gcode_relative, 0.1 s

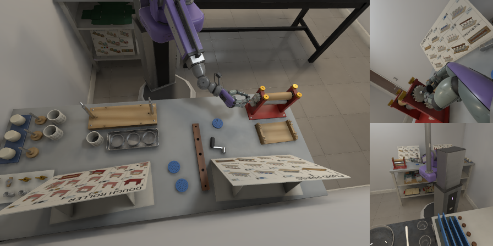R 679 141 988, 34 94 -3, 94 -34 -6, 13, tips 15 33 121, 24 61 122, 6 61 122, -8 29 64, -17 31 57. Base. Camera 949 -412 1705, -35 26 -90, 47 88 7

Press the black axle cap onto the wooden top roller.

G91 G1 X0.7 Y1.1 Z0.0 A0.4 B0.2 C-0.2 S0.0
M100 (thumb) 0.0 -3.8 2.0
M100 (index) 0.8 2.1 0.7
M100 (middle) 0.3 2.0 0.8
